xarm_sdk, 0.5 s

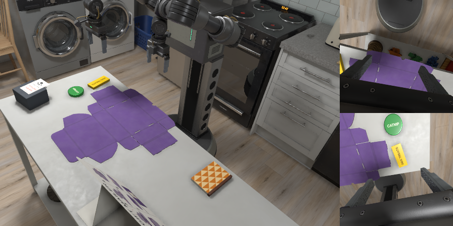R 481 -236 239, 0 1 -100, 0 -100 -1, 110. L 315 32 198, 0 0 -100, 0 100 0, 110. Camera 1164 898 918, -57 -50 -65, -71 70 8
right.set_servo_cartesian([481.1, -235.5, 238.6, -179.7, 0.0, 0.1])
right.set_gripper_position(850)
left.set_servo_cartesian([314.9, 32.1, 197.5, 180.0, 0.0, -180.0])
left.set_gripper_position(850)

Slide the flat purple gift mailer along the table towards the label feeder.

right.set_servo_cartesian([501.5, -187.8, 238.3, -179.6, 0.0, 5.6])
left.set_servo_cartesian([310.1, 62.8, 197.4, 180.0, 0.0, -174.5])
